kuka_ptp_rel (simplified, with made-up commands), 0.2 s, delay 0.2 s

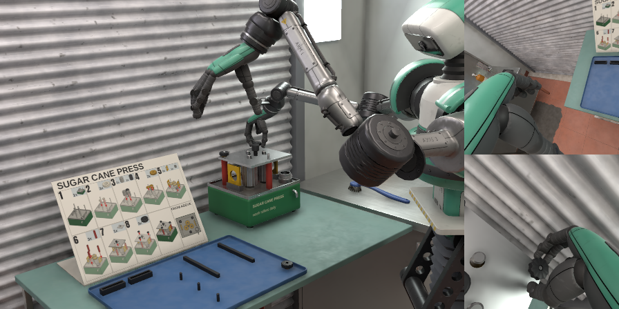R joints 33 65 -11 62 48 -66 18, 482 -685 230, -2 0 -100, 78 -63 -1, 34, tips 15 21 124, 25 70 125, 6 70 125, -10 42 57, -22 41 53. L joints 89 41 -44 95 62 -109 38, 504 207 526, 0 0 -100, -100 0 0, 96, tips 15 12 123, 21 -106 124, 4 -106 125, -13 -107 122, -28 -104 102. Torso joints 447. Base. Camera 404 1315 739, 8 -96 -26, -100 -8 -4

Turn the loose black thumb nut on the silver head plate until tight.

R: PTP_REL {A1 8.39, A2 -2.36, A3 -1.36, A4 -9.31, A5 3.56, A6 -4.15, A7 -18.39}
R: GRIP(24.8)
R: SET_thumb({thumb_x 0.1, thumb_y 2.1, thumb_z 0.0})
R: SET_index({index_x -0.1, index_y 3.8, index_z 0.1})
R: SET_middle({middle_x 0.0, middle_y -1.3, middle_z 0.0})
L: PTP_REL {A1 -0.04, A2 0.14, A3 0.09, A4 0.20, A5 0.09, A6 -0.05, A7 0.05}
